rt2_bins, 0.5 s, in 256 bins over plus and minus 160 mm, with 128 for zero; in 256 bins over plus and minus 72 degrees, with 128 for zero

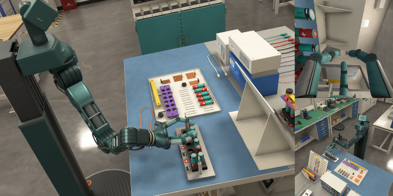R 477 -407 160, 98 -19 3, -11 -41 90, 31, tips 0 -24 153, 20 12 152, -21 12 152. Base. Camera 202 -1139 880, 15 81 -57, 94 -29 -18

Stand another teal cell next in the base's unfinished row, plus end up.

0 178 163 136 84 149 155 202 128 128 128 128 128 128 128 128 128 128 128 128
